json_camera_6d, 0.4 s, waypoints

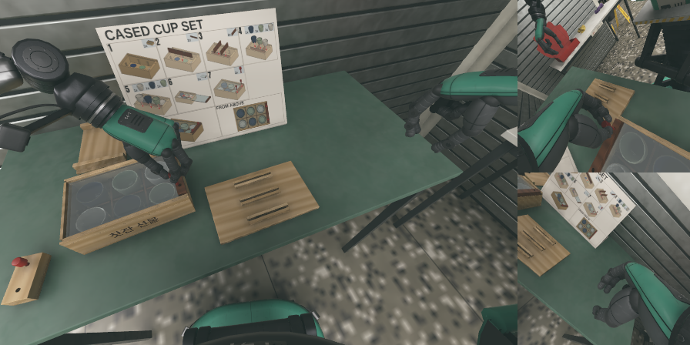R 291 -62 367, -3 59 81, -51 -70 49, 30, tips 15 24 124, 24 69 125, 7 69 125, -10 40 66, -21 39 60. L -173 3 413, 4 60 80, -99 -9 12, 6, tips 16 -37 124, 24 -56 125, 6 -59 125, -10 -41 58, -20 -38 54. Base. Camera 1257, 2 -59 -81
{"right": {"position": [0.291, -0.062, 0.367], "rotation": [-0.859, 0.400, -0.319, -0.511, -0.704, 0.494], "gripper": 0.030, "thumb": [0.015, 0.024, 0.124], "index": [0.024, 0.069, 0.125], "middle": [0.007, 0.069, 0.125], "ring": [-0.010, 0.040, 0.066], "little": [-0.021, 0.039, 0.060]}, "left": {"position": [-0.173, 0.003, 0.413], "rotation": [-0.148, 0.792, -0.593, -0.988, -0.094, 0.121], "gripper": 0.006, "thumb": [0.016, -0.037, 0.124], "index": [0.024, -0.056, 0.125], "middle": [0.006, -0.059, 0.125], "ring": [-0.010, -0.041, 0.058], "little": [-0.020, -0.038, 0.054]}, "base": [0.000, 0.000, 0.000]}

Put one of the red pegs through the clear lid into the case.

{"right": {"position": [0.291, -0.062, 0.367], "rotation": [-0.859, 0.400, -0.319, -0.511, -0.703, 0.494], "gripper": 0.030, "thumb": [0.015, 0.024, 0.124], "index": [0.024, 0.068, 0.125], "middle": [0.007, 0.069, 0.125], "ring": [-0.010, 0.040, 0.066], "little": [-0.021, 0.039, 0.059]}, "left": {"position": [-0.171, 0.006, 0.421], "rotation": [-0.148, 0.791, -0.594, -0.988, -0.095, 0.119], "gripper": 0.000, "thumb": [0.016, -0.045, 0.121], "index": [0.023, -0.054, 0.124], "middle": [0.006, -0.054, 0.122], "ring": [-0.010, -0.041, 0.058], "little": [-0.019, -0.038, 0.054]}, "base": [0.000, 0.000, 0.000]}
